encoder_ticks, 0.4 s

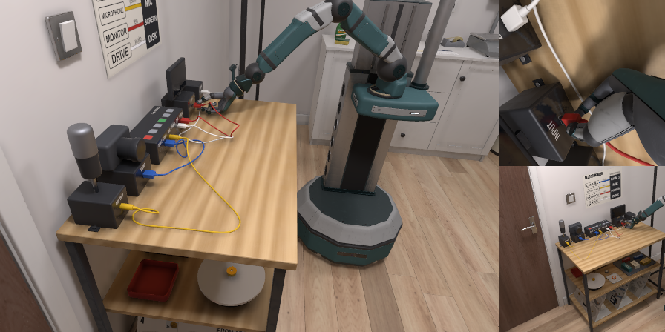R joints 73 46 89 -5 171, 276 -719 42, 39 -92 -5, -13 0 -99, 2, tips 16 34 124, 16 58 125, 7 45 64. Torso joints 480. Base. Camera 1381 -428 525, -83 -7 -55, -11 99 5
2873,2577,3057,1988,3996,2,16,34,124,16,58,125,7,45,64,480,0,0,2048

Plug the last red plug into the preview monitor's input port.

2875,2583,3045,1993,3995,0,17,39,122,17,52,123,7,45,64,480,0,0,2048
